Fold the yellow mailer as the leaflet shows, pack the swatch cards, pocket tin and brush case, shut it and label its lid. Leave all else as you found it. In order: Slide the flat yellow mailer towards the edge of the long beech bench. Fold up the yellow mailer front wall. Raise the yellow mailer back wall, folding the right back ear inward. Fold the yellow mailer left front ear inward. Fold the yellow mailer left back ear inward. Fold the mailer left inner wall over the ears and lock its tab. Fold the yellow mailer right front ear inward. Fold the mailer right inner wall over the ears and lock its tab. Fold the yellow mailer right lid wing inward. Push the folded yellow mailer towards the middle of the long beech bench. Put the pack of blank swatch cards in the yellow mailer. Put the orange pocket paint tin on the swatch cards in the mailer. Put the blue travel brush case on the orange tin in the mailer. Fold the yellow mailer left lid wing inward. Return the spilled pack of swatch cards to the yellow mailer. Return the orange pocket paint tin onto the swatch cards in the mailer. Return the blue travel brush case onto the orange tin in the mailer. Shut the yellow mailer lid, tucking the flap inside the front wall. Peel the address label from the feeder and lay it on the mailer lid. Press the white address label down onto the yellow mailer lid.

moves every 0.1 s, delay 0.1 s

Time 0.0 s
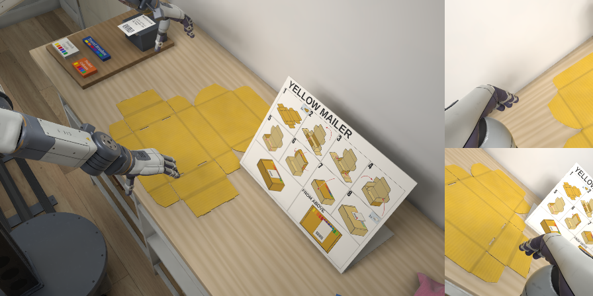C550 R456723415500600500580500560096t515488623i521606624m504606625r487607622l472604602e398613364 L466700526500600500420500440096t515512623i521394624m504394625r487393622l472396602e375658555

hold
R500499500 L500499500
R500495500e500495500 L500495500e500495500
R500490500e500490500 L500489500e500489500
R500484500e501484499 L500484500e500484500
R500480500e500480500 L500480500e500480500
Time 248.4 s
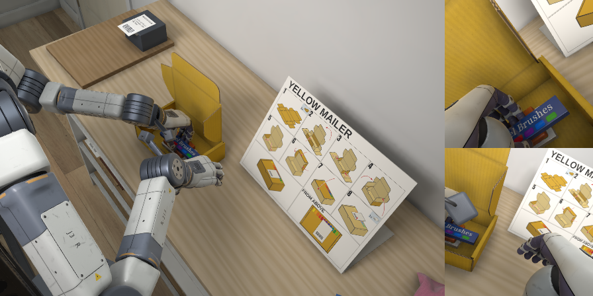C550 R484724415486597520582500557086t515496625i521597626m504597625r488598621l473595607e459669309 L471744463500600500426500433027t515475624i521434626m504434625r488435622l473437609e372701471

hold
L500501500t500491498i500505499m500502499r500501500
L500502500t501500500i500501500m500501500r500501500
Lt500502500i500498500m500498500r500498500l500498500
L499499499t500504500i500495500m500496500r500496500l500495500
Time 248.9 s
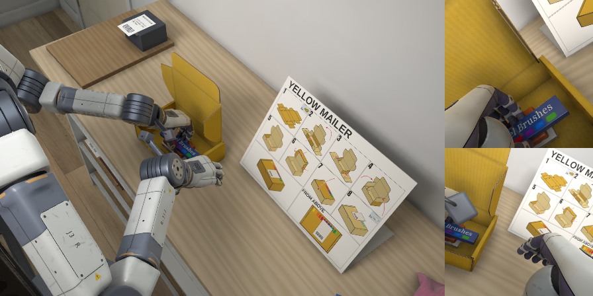C550 R484724415486597520582500557086t515496625i521597626m504597625r488598621l473595607e459669309 L471744463500600500426500433028t515477624i521434626m504434625r487434622l473437609e372701471

L499488499t500509500i500488500m500488500r500487500l500486500
L497474499t500508500i500489500m500490500r500489500l500485500
L488462501t500504500i500494500e496499508
L476459505e487501513
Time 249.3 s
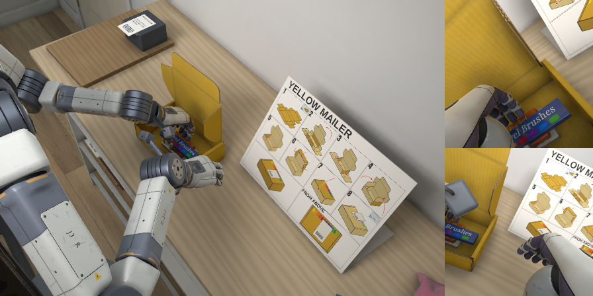C550 R484724415486597520582500557086t515496625i521597626m504597625r488598621l473595607e459669309 L470740463500600500426500433046t515484625i521424626m504424625r487424622l473425610e372701472

L462468515t500498500e473502519
R498500504 L453481524499500500500
R489502523496498497500 L449489533496500497500t500499500
R480503545493496494500 L450491539492500493500
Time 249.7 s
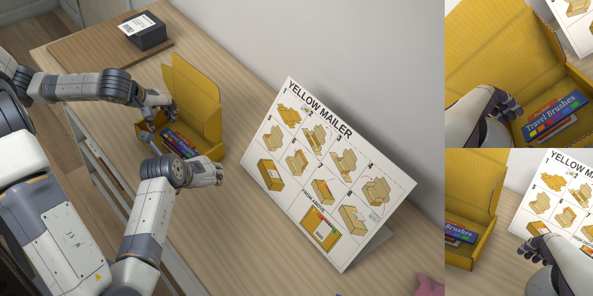C550 R484724415486597520582500557086t515496625i521597626m504597625r488598621l473595607e459669309 L457727468501600500426500433047t515484625i521422626m504422625r487422622l473421609e362701478

R474503559492494492500 L455492546488500488500e425486535
R474504561491494492500 L460493551484501484500e420474537
R475504559491495493500 L464494552482501482500e421463536
R478505558492495493500 L471494551482500482500
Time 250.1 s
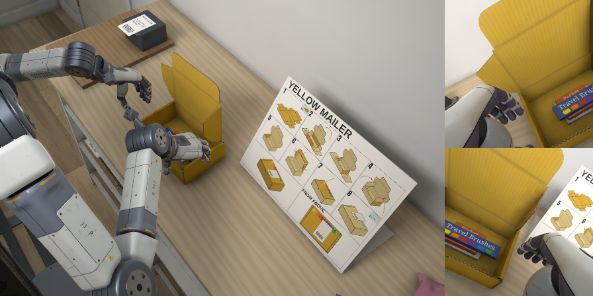C550 R475726435494599509578499563086t515496625i521597626m504597625r488598621l473595607e457688332 L438723485516597484425501433047t515484625i521422626m504422625r487422622l473421609e332696492

R490509558495496495500 L494494550483500483500
R503516555 L520496549484501485500
R510533539e498504535 L539498547486500487500
R509548520500500500500 L545500543488500489500
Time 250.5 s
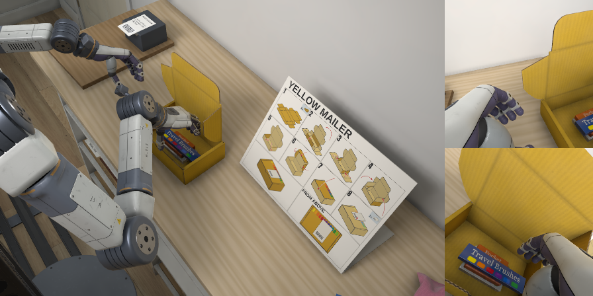C550 R470730459501600501574499567086t515496625i521597626m504597625r488598621l473595607e455696359 L435720505538584462425503434047t515484625i521422626m504422625r487422622l473421609e316682504

R505550505500500500500 L546500539489500490500
R501543498500500501500 L546499535489500490500
R500533495 L546500517491500491500
R500525495500500501500 L546501498494500494500
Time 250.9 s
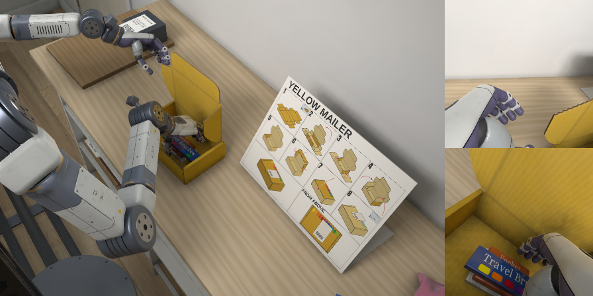C550 R472748464501600499574500567086t515496625i521597626m504597625r488598621l473595607e452698364 L454720522549570449426503433047t515484625i521422626m504422625r487422622l473421609e331681513

R500515497 L532502490497501497500
L514501494
R499511496
Rm500502502
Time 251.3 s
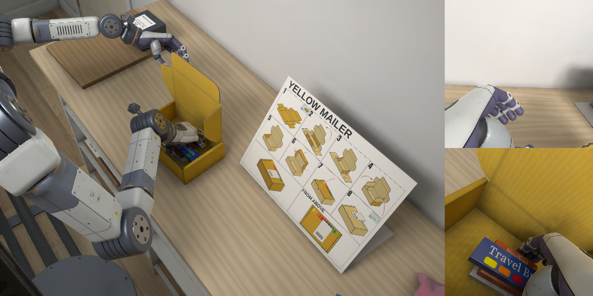C550 R472752464501600501574499567086t515496625i521597626m504596624r488598621l473595607e451698364 L466719521553564444426504433047t515484625i521422626m504422625r487422622l473421609e343684511

Ri499501499
hold
hold
L503502500
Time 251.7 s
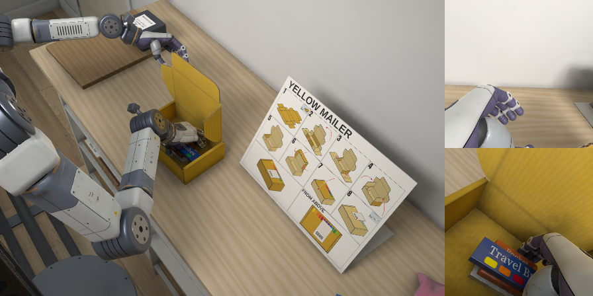C550 R472752464501600501574499567086t515496625i521597625m504596625r488598621l473595607e451698364 L466719521553564445426504433047t515484625i521422626m504422625r487422622l473421609e343684511

Ri500500501 L503502501
Rm500503502
hold
Rm501503502
